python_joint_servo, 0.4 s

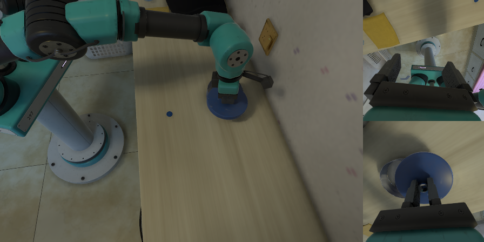R joints -19 70 43 -24 66 26, 850 -32 93, 16 0 -99, 2 -100 0, 20. L joints -26 16 108 -20 66 31, 510 147 304, 0 0 -100, -9 -100 0, 94. Camera 779 -440 625, -9 48 -87, 98 20 1
right.servo_j([-0.329, 1.222, 0.746, -0.416, 1.157, 0.450])
right.gripper.move(0.020)
left.servo_j([-0.462, 0.285, 1.882, -0.342, 1.159, 0.542])
left.gripper.move(0.094)

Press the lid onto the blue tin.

right.servo_j([-0.400, 1.318, 0.594, -0.405, 1.232, 0.491])
right.gripper.move(0.000)
